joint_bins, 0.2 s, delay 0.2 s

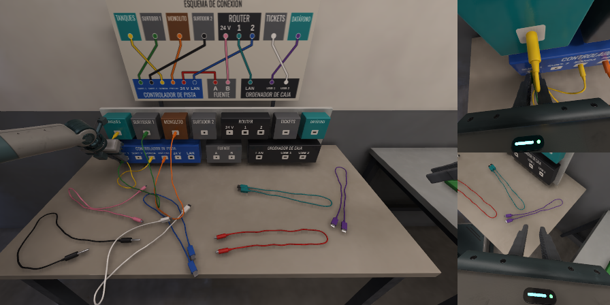R joints 97 95 -81 106 108 -73 -23, 507 -550 246, 47 33 -82, 57 -82 0, 30. L joints 97 53 -115 77 80 -42 33, 804 470 70, 55 0 -83, 0 -100 0, 14. Torso joints 647. Base. Head 0 36. Camera 136 -1 589, 81 0 -59, 0 -100 0

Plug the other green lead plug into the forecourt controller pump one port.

128 129 128 128 128 128 128 59 129 131 128 134 123 127 133 0 128 128 128 128 128 128
